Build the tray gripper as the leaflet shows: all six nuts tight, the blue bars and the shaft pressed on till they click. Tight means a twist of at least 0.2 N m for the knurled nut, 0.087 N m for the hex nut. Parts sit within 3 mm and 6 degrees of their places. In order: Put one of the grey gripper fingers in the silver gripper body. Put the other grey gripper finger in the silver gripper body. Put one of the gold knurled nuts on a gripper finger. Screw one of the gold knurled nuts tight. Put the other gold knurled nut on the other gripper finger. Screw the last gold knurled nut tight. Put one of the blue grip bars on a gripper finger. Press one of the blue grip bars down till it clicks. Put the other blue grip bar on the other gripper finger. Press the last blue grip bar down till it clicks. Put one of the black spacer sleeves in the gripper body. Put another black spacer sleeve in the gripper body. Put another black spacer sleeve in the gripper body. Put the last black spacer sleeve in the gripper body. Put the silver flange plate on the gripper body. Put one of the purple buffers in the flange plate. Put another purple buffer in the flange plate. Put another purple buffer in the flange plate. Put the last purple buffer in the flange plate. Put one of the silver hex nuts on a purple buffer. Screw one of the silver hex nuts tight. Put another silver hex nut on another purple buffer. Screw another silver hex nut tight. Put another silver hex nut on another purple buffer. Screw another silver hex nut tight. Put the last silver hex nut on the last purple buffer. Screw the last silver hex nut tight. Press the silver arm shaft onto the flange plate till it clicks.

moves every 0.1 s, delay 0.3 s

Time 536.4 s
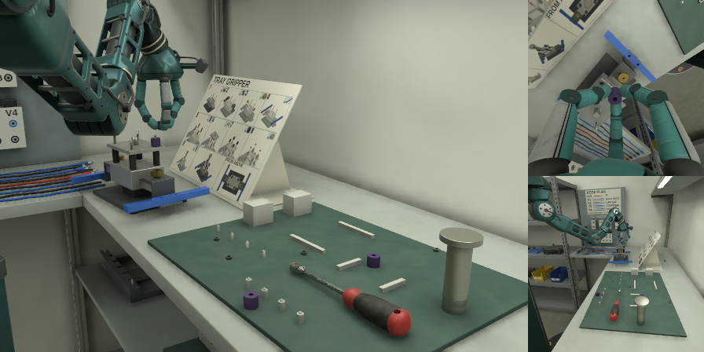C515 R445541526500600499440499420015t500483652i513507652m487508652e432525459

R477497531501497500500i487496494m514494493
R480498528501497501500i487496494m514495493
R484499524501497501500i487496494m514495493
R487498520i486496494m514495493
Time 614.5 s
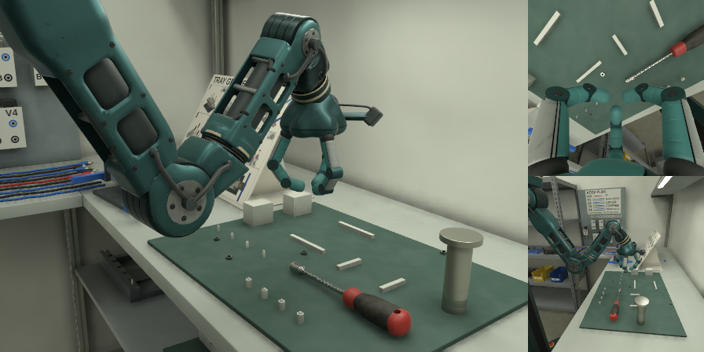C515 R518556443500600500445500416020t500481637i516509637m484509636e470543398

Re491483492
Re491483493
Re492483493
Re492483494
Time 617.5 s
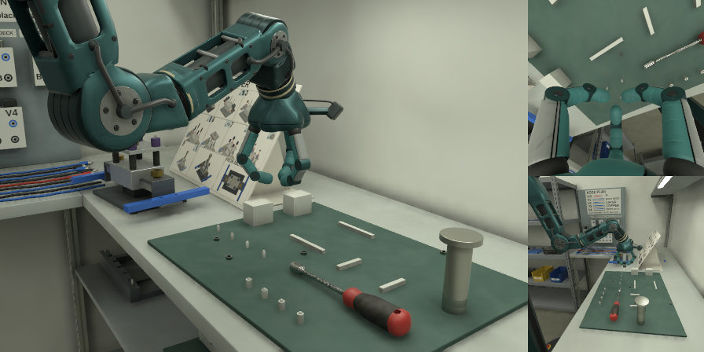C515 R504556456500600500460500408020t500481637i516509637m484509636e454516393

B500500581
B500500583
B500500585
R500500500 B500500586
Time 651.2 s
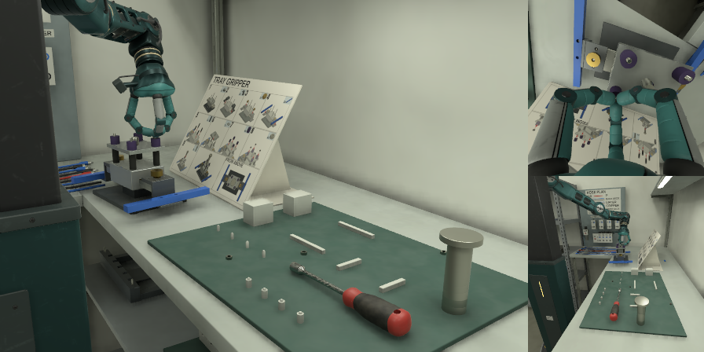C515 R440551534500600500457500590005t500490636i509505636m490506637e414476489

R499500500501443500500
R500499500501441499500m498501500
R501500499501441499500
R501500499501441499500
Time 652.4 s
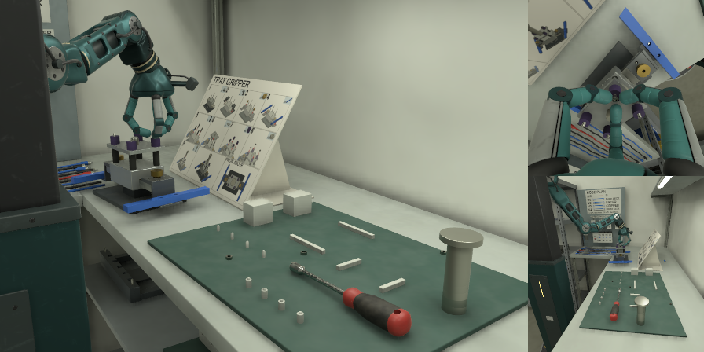C515 R439551534500600500442500419014t500485636i513507636m487508636e408507459

Rt500505500i496498500m504498500
hold
Rt500505500i496497500m504498500
Rt500499500i496497500m504498500
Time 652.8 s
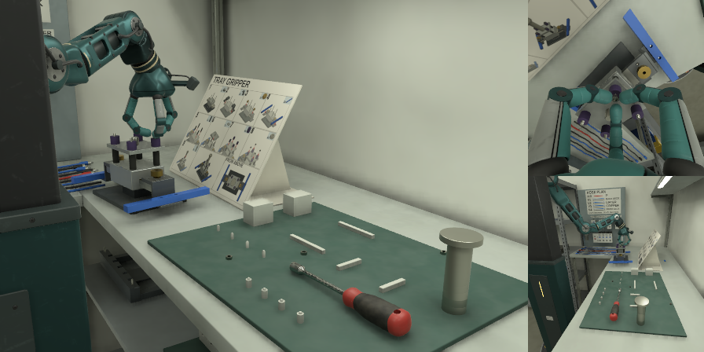C515 R439551534500600500444500417013t500485636i512507636m487507636e408508458

R499501499500504500500i499500500m504498500
R499502499499523500500t500501499i498499499m501499499
R499502500499544500500t500504498i496498497m504498497
R500502500499556500500t500506497i496497496m504498496
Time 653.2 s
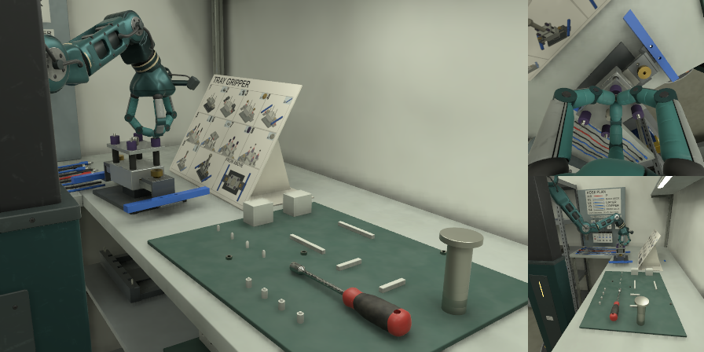C515 R440551534500600500444500417005t500489637i509505637m491505637e408507459

R500501500500559500500
R500501500500559499500
R500501500499559499500
R500501499499559500500
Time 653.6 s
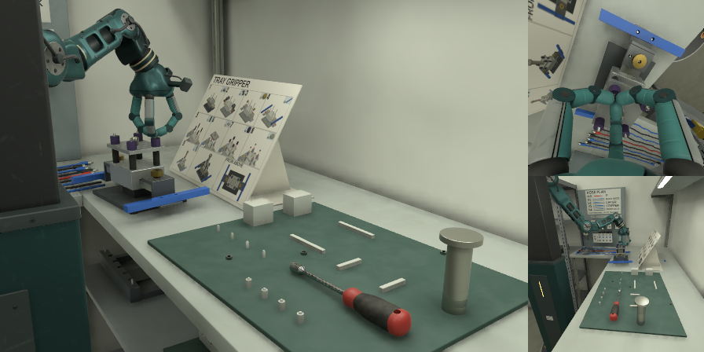C515 R439551534499600500410499456005t500488637i508505637m491505637e406505464

R500501499499558500500
R500501499499553500500
R500501499499548500500
R500501499500537500500
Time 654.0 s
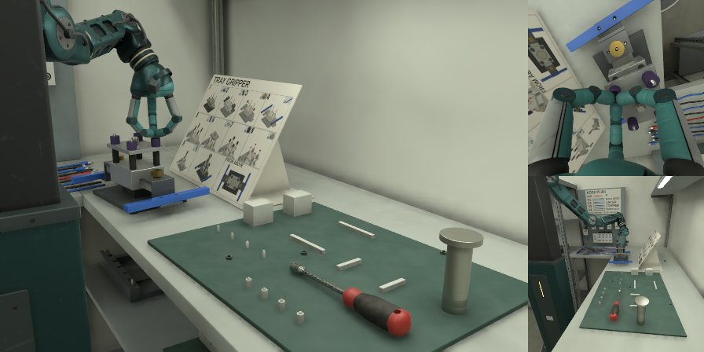C515 R439551534500600501407499538005t500488636i508505636m491505637e408494476

R500500498500520500500
hold
hold
R500501499t500503499i496499498m504498498
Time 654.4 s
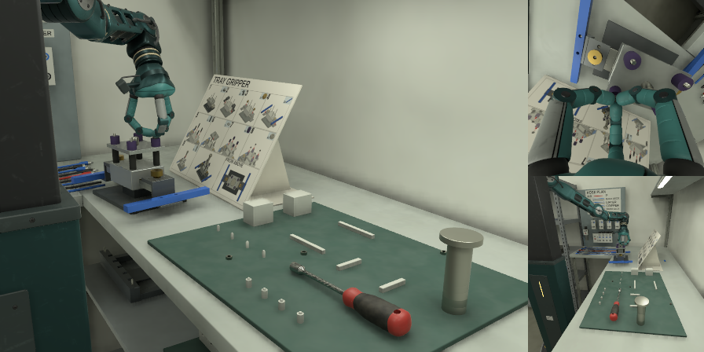C515 R440551534500600500452500588005t500489636i508505636m490506637e413478488

R500501499500496501500t500501499i499499499m502499499
R500501499500481501500t500499500i501500500m499500500
R500501499500465500500t500498500i501501500
R499501499501454500500t500497500i502501500m498501500
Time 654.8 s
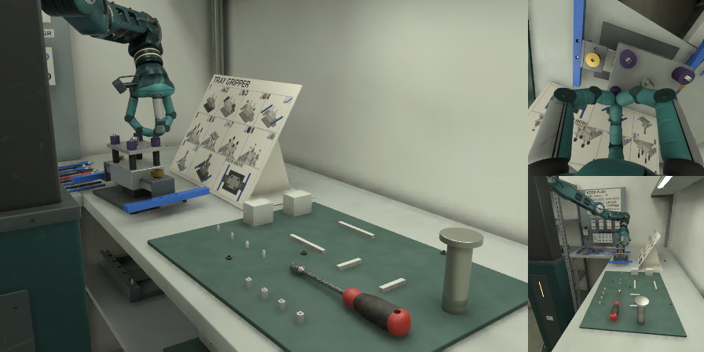C515 R440551534500600500457500590005t500489636i508505636m490506637e414476488

R499501500501447500500t500497500i503501500m498501500
R500501500501442500500t500497500m497502500
R500500500501440499500i502501500
R500500499501440499500i502501500m499501500
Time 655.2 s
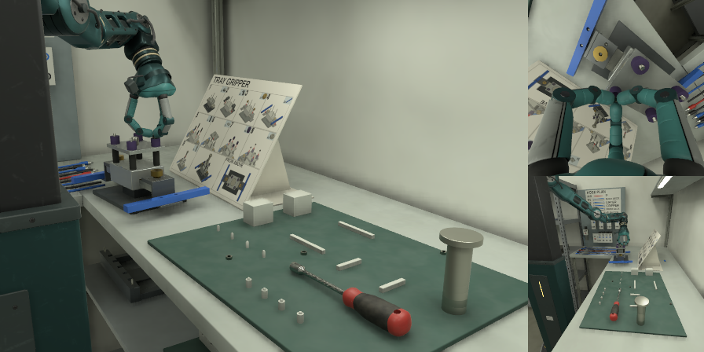C515 R439551534499600500425499566008t500488636i510506637m489506637e410487482

R501500499501441499500
R501499500501442499500
R501499500501442500500
R501500500501452500500
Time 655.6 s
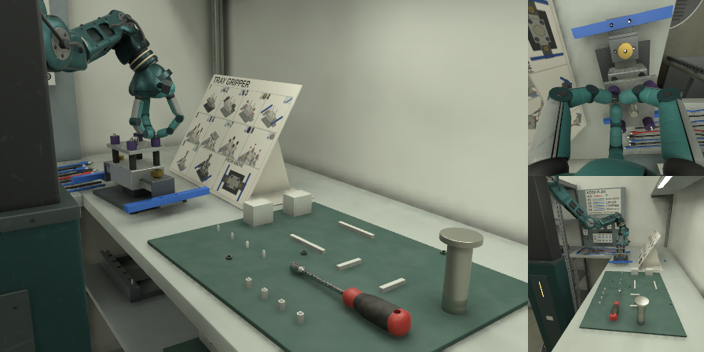C515 R439551534499600499401499488013t500485636i512507637m486508637e406501469

R501500500501474500500
R501500500501492500500
hold
hold
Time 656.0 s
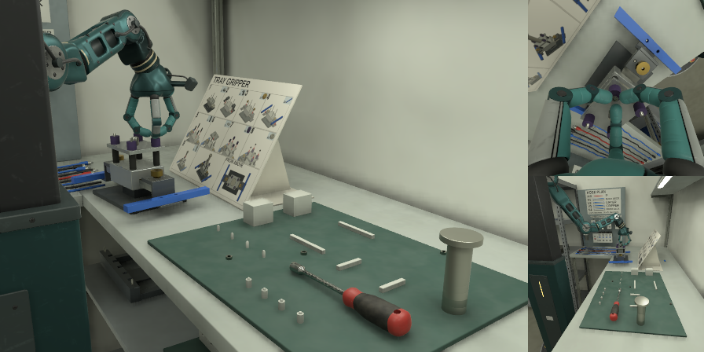C515 R439551534500600499438499421014t500485636i513507637m486508637e408507459

Rt500505500i496497500m505497500
hold
Rt500505500i495497500
Rt500499500i495497500m505497500
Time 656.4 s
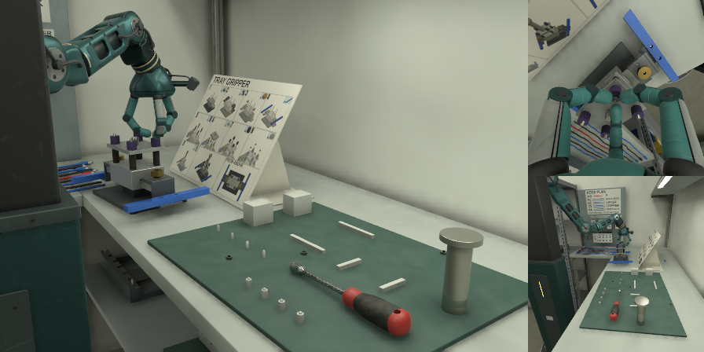C515 R440551534500600500444500417014t500485636i513507637m486508637e408508458

Rt500500499i499500499m501499499
R499501499500504500500t500502498i497498497m503498497
R499502500499523500500t500504498i496497496m505497496
R499501500499544500500
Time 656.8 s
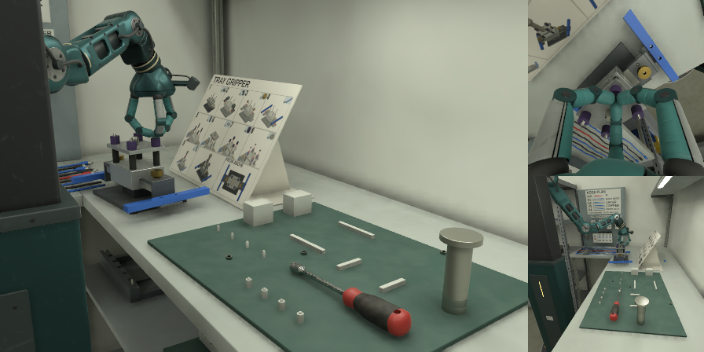C515 R440551534500600500444500417005t500489637i509505637m491505637e408507458

R499501500499556500500
R500501500500559500500
R500501500500559500500
R500501499499559499500
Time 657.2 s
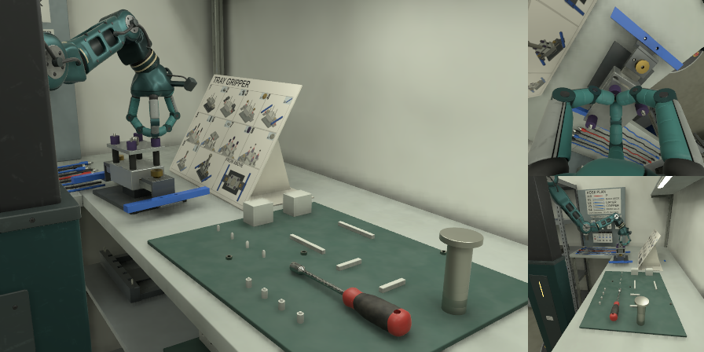C515 R440551534499600500422499438005t500488636i509505636m491505637e407506461

R500501499498559500500
R500501499499558500500
R500501499499553500500
R500501499499548500500
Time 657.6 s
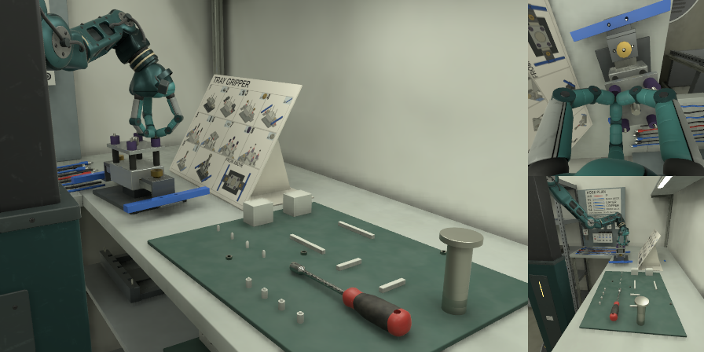C515 R439551534499600501402499517005t500488636i508505636m491505637e407498473

R500501498500537500500
R500501498500520500500
Rt500504497
hold
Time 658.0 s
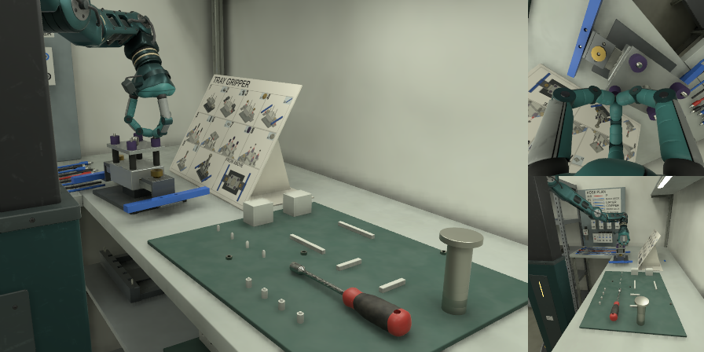C515 R439551534500600500441500581005t500488636i508505636m491505637e412481486

hold
Rt500502499i498499499m503498498
R500501498500497501500t500501500i499500500m501500500
R500501499500482501500t500499500i501500500m499500500
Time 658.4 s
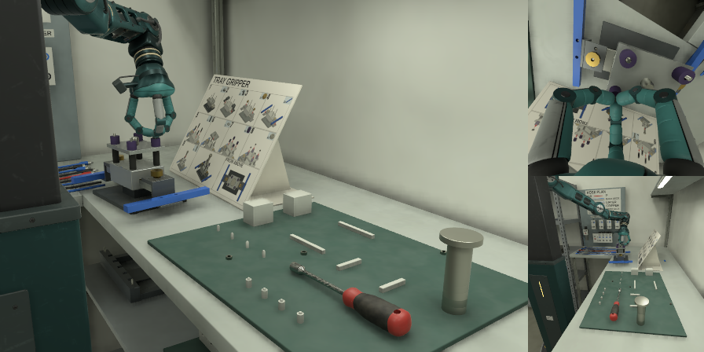C515 R440551534500600500456500590005t500489636i508505636m491505637e414476489

R500501499500465500500t500497500i502501500m499501500
R499502499501453500500t500496500i502501500m498501500
R499501499501446500500t500496500i503502500m497502500
R499501500501442500500t500498500
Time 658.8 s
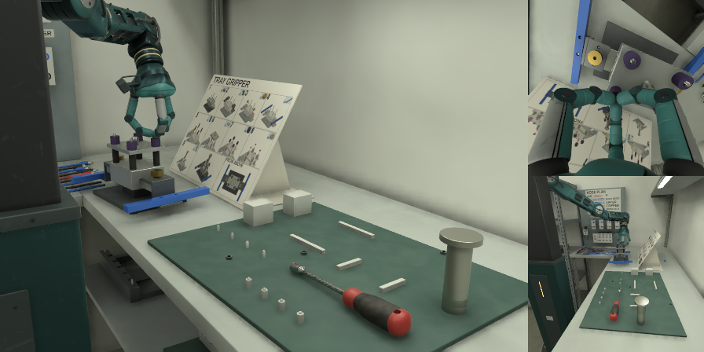C515 R440551534499600499443500582006t500489636i509505637m490506637e413478487

R500500500501440499500m498501500
R501499500501441499500
R501499499501441499500
R501500500501441500500m500500499
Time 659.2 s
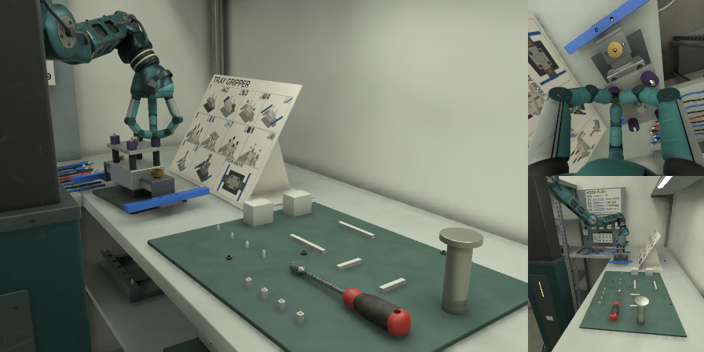C515 R439551534499600500402499520013t500485636i512507637m487507637e407495475

R501500500501441500500
R501499500501452500500
R501499500501474500500
R500500501501492500500
